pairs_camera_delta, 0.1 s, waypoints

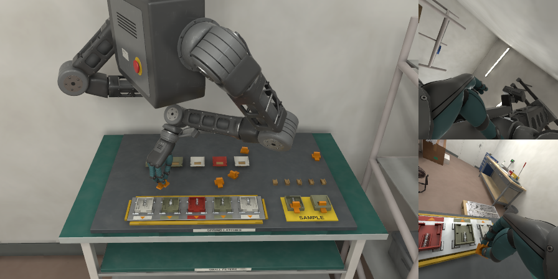R -159 134 1224, 0 84 54, -62 43 -66, 3, tips 15 37 124, 25 54 126, 7 56 125, -10 42 56. L -83 -335 1181, -25 -55 -80, -97 13 21, 96, tips 15 12 123, 21 -106 124, 4 -106 125, -13 -107 122. Base. Camera 873, 0 -84 -54

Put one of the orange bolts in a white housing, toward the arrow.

R: position x=-52 y=+43 z=-54 rotation rx=+0.0 ry=-28.8 rz=-19.2 grip=-3 thumb thumb_x=+2 thumb_y=+18 thumb_z=-6 index index_x=-2 index_y=-9 index_z=-3 middle middle_x=-1 middle_y=-7 middle_z=-3 ring ring_x=+0 ring_y=+0 ring_z=+1 | L: position x=+0 y=+0 z=+0 rotation rx=+0.3 ry=+0.1 rz=+0.1 thumb thumb_x=+0 thumb_y=+0 thumb_z=+0 middle middle_x=+0 middle_y=+0 middle_z=+0 | base forward=+0 left=+0 turn_left=+0.0
